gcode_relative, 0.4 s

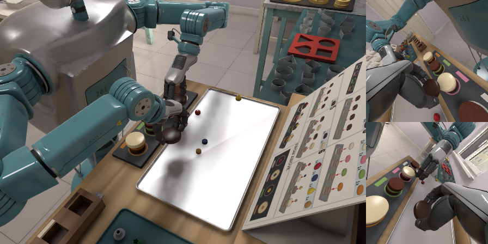R 454 -89 888, 1 0 -100, 18 98 0, 50, tips 15 15 124, 22 80 125, 4 80 125. L 396 51 887, 1 -1 -100, 0 100 -1, 50, tips 15 -15 125, 21 -80 126, 4 -80 125. Base. Camera 740 -489 1403, -37 61 -70, 88 47 -6

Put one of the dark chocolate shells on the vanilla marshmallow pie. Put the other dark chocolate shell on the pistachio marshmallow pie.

T1 G91 G1 X-70.7 Y35.4 Z-3.5 A0.0 B0.0 C0.0 S35.4
T2 G91 G1 X-29.9 Y56.7 Z-3.0 A0.0 B0.0 C0.0 S35.2
